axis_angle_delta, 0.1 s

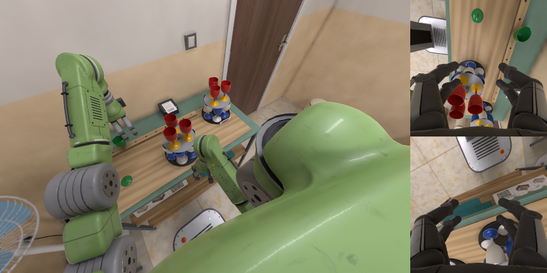R 284 -184 955, 0 1 -100, 38 93 0, 72, tips 18 -44 146, 18 44 147, -18 43 147, -18 -44 147. L 569 25 1160, 0 0 -100, 99 11 0, 72, tips 18 44 146, 18 -44 146, -18 -44 146, -18 44 146. Base. Camera 92 -42 1611, 47 -33 -82, -57 -82 0

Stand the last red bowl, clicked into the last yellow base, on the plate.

right position: 0.0 0.0 0.0; rotation: -0.19 -0.98 -0.04 0.1; gripper: 7.2; thumb: 0.0 0.0 0.0; index: 0.0 0.0 0.0; middle: 0.0 0.0 0.0; ring: 0.0 0.0 -0.1
left position: 0.1 -0.1 -0.1; gripper: 7.2; thumb: 0.0 0.0 0.1; index: 0.0 -0.1 0.0; middle: 0.0 -0.1 0.1; ring: 0.0 0.0 0.0
base: 0.0 0.0 0.0
